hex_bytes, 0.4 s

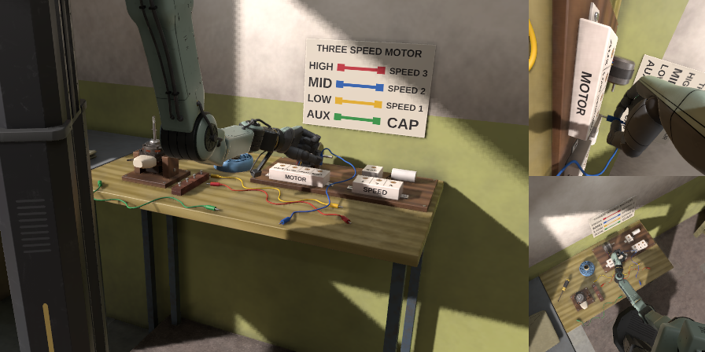R 182 441 1440, 93 36 -4, 7 -9 99, 0, tips 22 38 129, 25 63 131, 8 53 78, -13 51 70. Base. Camera 1330, 1 33 94, 100 -2 0

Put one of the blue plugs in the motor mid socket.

89381784B7F77EA811FFF8098797D98187987C680080D7F37FE80D7ED800800800
